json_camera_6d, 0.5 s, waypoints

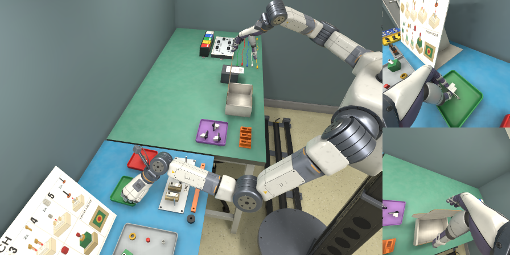R 244 -343 1140, 0 74 67, -76 -44 48, 96, tips 15 -12 123, 21 106 124, 4 106 125, -13 107 122, -28 104 102. L -253 262 996, -37 43 82, 60 -56 57, 2, tips 15 -35 125, 16 -60 125, 6 -44 72, -10 -40 64, -21 -39 57. Camera 886, 0 -74 -67
{"right": {"position": [0.244, -0.343, 1.140], "rotation": [-0.655, 0.506, -0.561, -0.755, -0.443, 0.483], "gripper": 0.096, "thumb": [0.015, -0.012, 0.123], "index": [0.021, 0.106, 0.124], "middle": [0.004, 0.106, 0.125], "ring": [-0.013, 0.107, 0.122], "little": [-0.028, 0.104, 0.102]}, "left": {"position": [-0.253, 0.262, 0.996], "rotation": [-0.707, -0.705, 0.056, 0.604, -0.561, 0.567], "gripper": 0.002, "thumb": [0.015, -0.035, 0.125], "index": [0.016, -0.060, 0.125], "middle": [0.006, -0.044, 0.072], "ring": [-0.010, -0.040, 0.064], "little": [-0.021, -0.039, 0.057]}}

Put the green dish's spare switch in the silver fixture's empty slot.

{"right": {"position": [0.244, -0.343, 1.140], "rotation": [-0.655, 0.506, -0.560, -0.755, -0.443, 0.483], "gripper": 0.096, "thumb": [0.015, -0.012, 0.123], "index": [0.021, 0.106, 0.124], "middle": [0.004, 0.106, 0.125], "ring": [-0.013, 0.107, 0.122], "little": [-0.028, 0.104, 0.102]}, "left": {"position": [-0.252, 0.239, 0.975], "rotation": [-0.708, -0.704, 0.054, 0.603, -0.563, 0.566], "gripper": 0.000, "thumb": [0.015, -0.043, 0.122], "index": [0.017, -0.052, 0.123], "middle": [0.006, -0.044, 0.066], "ring": [-0.010, -0.041, 0.059], "little": [-0.021, -0.041, 0.053]}}
